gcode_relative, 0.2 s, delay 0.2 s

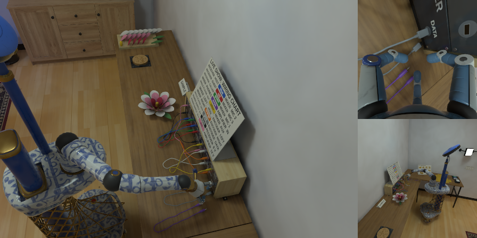R 611 -457 66, 56 -6 -82, 33 -90 29, 42, tips 0 -29 132, 25 15 133, -25 14 133. Base. Camera 66 -951 1430, 38 56 -74, 86 -51 5

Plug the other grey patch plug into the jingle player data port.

G91 G1 X7.5 Y0.5 Z-5.5 A0.3 B-0.4 C-0.5 S29.9
